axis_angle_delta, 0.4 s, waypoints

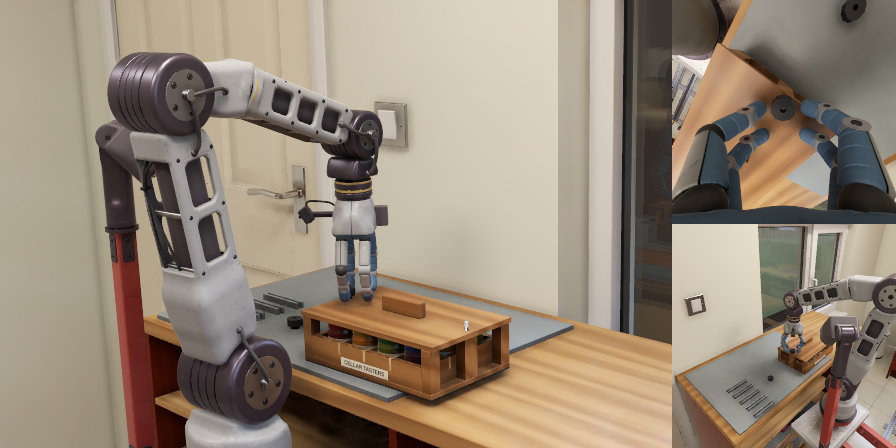R 587 54 110, 1 0 -100, 69 72 1, 37, tips 18 -27 147, 18 27 147, -18 26 147, -18 -26 147. Base. Camera -418 -1314 601, 56 80 -22, 81 -58 -5

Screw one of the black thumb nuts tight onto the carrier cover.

position: 0.4 1.6 0.0; rotation: 0.00 0.00 1.00 52.2; thumb: 0.0 0.0 0.0; index: 0.0 0.0 0.0; middle: 0.0 -0.1 0.0; ring: 0.0 0.0 0.0
base: 0.0 0.0 0.0
